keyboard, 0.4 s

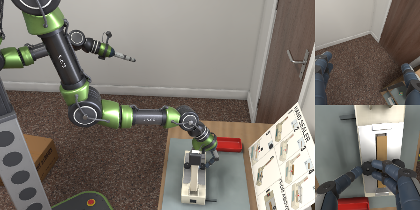R 143 921 846, -1 100 -1, -99 -1 11, 16, tips 0 -18 145, 12 16 146, -12 15 146. L -197 709 1350, 52 58 63, 77 0 -63, 126, tips 0 75 145, 12 -74 147, -12 -74 147. Base. Camera 1010, -2 60 80, 100 3 0

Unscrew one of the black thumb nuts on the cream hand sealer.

R> q1 x15
